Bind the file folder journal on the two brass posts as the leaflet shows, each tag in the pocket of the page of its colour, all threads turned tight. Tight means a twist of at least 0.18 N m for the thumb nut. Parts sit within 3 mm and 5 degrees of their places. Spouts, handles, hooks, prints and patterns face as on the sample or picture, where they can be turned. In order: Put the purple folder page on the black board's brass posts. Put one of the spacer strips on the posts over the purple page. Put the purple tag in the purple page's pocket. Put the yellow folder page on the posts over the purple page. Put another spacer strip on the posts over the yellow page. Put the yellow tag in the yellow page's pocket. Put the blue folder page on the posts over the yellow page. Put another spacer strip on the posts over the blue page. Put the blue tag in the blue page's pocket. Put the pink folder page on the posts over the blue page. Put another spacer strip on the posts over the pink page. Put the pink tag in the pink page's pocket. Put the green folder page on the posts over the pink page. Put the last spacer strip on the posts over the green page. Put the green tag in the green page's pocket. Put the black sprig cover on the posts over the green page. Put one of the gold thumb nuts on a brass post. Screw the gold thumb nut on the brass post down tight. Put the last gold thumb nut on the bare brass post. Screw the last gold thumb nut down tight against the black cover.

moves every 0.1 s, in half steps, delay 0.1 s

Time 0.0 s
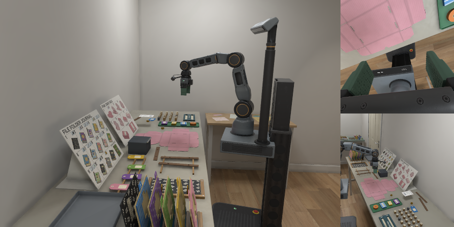C513 R525572714499600500529500596094e602511680

hold
R500494500
R500480500e500482500
R500464500e500464500
R500452500e500454500
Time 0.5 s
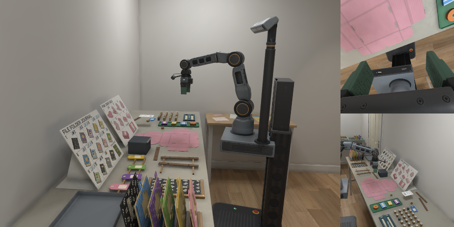C513 R525568714499600500529500596094e603507680

R500450500e500456500
R500452500e500458500
R500464500e500458500
R500482500e498468500
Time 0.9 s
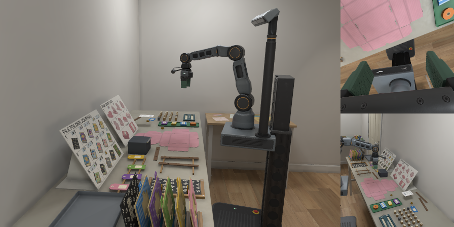C513 R525558714499600500529500596094e603498680

hold
hold
hold
hold
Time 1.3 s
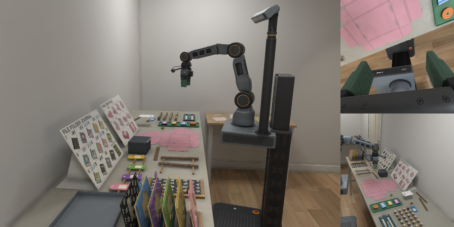C513 R525557714499600500529500596094e602496680

hold
B500500502
B500500508
B500500517
B500500526
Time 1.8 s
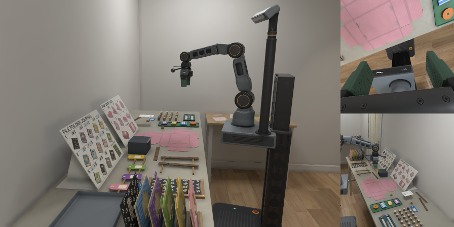C513 R524557712499600500527500596094e602496679

B500500534
R500500498 B500500540
B500500547
B500500553
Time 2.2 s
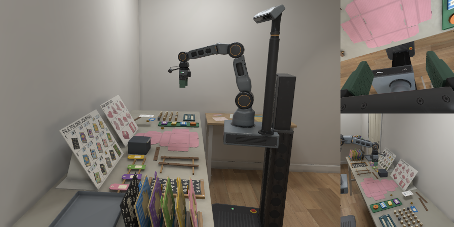C513 R520557699499600500516500599094e601496675

B500500559
B500500564
B500500569
B500500574
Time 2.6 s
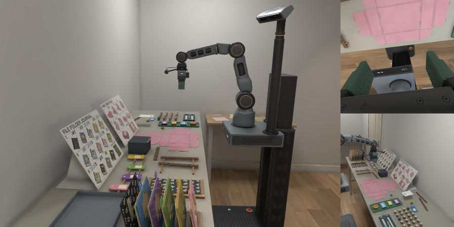C513 R516557677499600500497500600094e600496669

R499498497 B500500578
B500500580
R500500500 B500500583
B500500585
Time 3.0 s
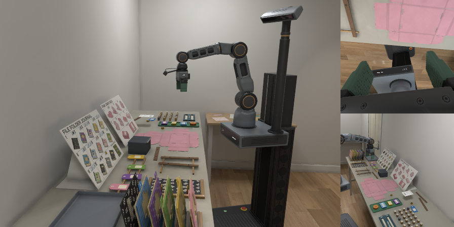C513 R517557649500600500474500596094e601496661

B500500585
B500500586
B500500586
B500500584
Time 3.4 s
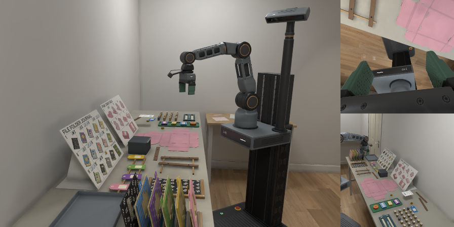C513 R526557621500600500450500587094e604496654

B500500582
B500500578
B500500574
B500500570
